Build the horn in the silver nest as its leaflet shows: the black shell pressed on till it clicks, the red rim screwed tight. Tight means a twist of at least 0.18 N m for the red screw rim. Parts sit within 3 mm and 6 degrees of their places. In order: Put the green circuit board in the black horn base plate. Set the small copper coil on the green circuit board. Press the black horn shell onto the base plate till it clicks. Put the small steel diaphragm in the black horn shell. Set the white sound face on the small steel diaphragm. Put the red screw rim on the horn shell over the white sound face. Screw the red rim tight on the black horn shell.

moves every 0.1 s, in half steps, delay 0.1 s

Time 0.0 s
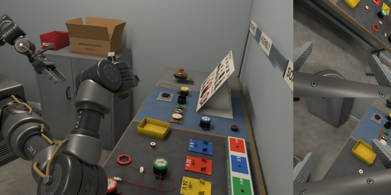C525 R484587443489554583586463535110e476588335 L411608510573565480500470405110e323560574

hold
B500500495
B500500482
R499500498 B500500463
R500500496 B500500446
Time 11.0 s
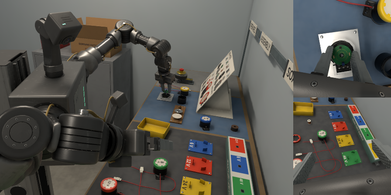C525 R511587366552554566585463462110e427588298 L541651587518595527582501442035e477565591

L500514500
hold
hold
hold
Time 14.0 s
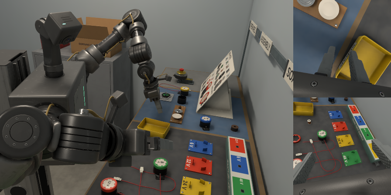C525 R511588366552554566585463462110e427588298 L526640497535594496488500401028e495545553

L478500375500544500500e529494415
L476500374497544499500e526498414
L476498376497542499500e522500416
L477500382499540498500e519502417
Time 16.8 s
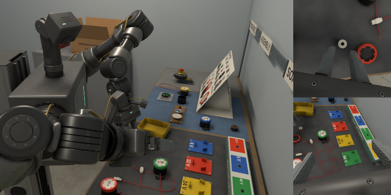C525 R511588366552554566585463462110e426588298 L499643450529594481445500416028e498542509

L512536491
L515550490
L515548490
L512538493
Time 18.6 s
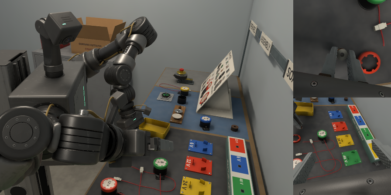C525 R511588366552554566585463462110e426588298 L504643450529594481446500416020e500543511

L534464592500478500500e484474595
L543490612500474500500e497496605
L547498617500472500500e497504605
L545500618500472500500e492508604
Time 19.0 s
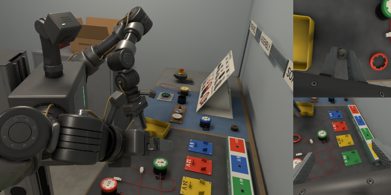C525 R511588366552554566585463462110e426588298 L510638466532594485458500409020e497540530

L544500616500472500500e486510605
L542500617500472500500
L542500617502472499500
L540500617502474499500
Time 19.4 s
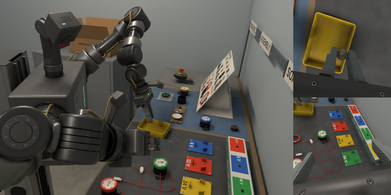C525 R511588366552554566585463462110e426588298 L518638488534594491475499403020e494543550

L539500618502474499500
L536500617500474500500e462522593
L534500618500472500500
L535498620500472500500
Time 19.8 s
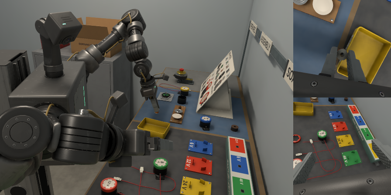C525 R511588366552554566585463462110e426588298 L526638511535594497492499400020e488548568

L531500621502472499500
L529500620502472499500
L527500621502472499500e454524563
L525500621500472500500e452524558
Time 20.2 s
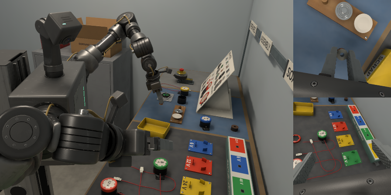C525 R511588366552554566585463462110e426588298 L532638536534594504513500401020e479554583

L522500620500474500500e454524553
L522500620502474499500e459528549
L523500622502474499500e462526541
L523500622502472499500
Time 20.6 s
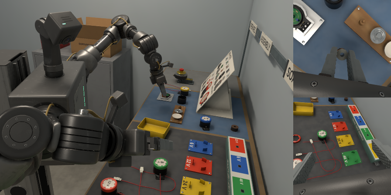C525 R511588366552554566585463462110e426588298 L537638559533594510530500405020e471559593

L520502621500472500500
L519504613502474499500
L517512603502476499500
L513524570502484499500
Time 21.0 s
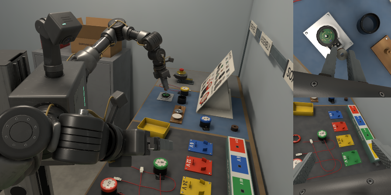C525 R511587366552554566585463462110e426588298 L540639579531594515544500410020e466564598

L507532538e499518509
L503526512e503510503
Le500500500
hold
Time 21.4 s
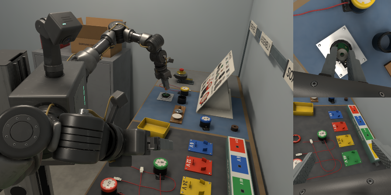C525 R511588366552554566585463462110e426588298 L541644586530594517549500413020e466566599

L499500498
hold
L500506500
L502516499
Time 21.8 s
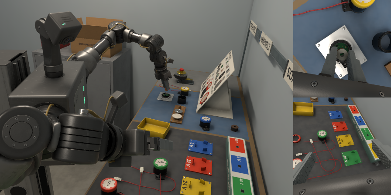C525 R511588366552554566585463462110e426588298 L541644586530594517549500413020e466566599

L502526499
L500534500e507530508
L500532500e504534511
L498526501
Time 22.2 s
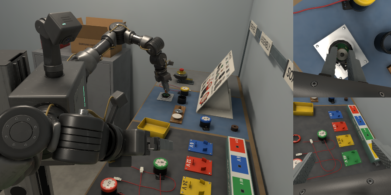C525 R511588366552554566585463462110e427588298 L541650586530594517549500413020e468571600

L500516500
hold
hold
hold
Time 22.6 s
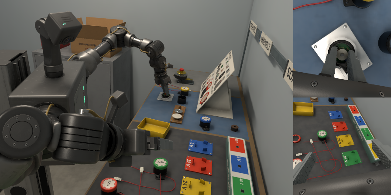C525 R511588366552554566585463462110e427588298 L541652586530594517549500413020e468572601

L500500500
L500500500500498500510
L500500500500498500507
hold
hold
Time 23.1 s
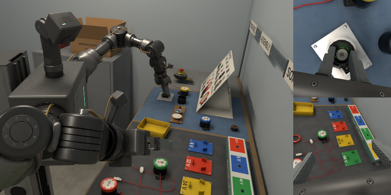C525 R511588366552554566585463462110e427588298 L541652586530594517549500413027e468572600

L500496500
L500480500
L503462497500502500500
L513442484499504498500
L530436467501510497532
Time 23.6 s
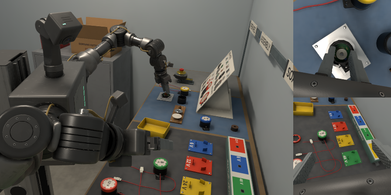C525 R511588366552554566585463462110e427588298 L542648586530594517549500413027e468570600

L549452446501514497500
L563476432503518497500
L568496428503520497500e559484453
L564504434502518495500e553488455
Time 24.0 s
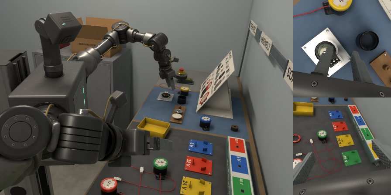C525 R511588366552554566585463462110e426588298 L551640575534593515540500408050e477565592

L543514452501512497500
L522522474499506498500
L507520491
L502510499499502498500
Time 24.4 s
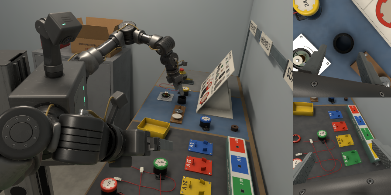C525 R511588366552554566585463462110e426588298 L559643567536592513533500406059e482565588

hold
hold
hold
L508516503
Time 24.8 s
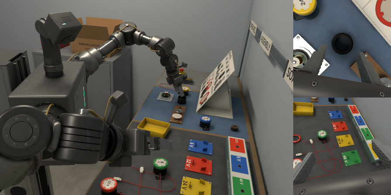C525 R511588366552554566585463462110e427588298 L559643567537592513533500406059e482565588

L516534507
L520548507
L520546507
L515538505e514534503
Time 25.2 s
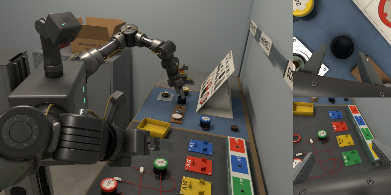C525 R511588366552554566585463462110e426588298 L562649568536592513533500406059e485570587

L510528504500500500494e510532504
L505516502
L503508503
L502502499500500500494
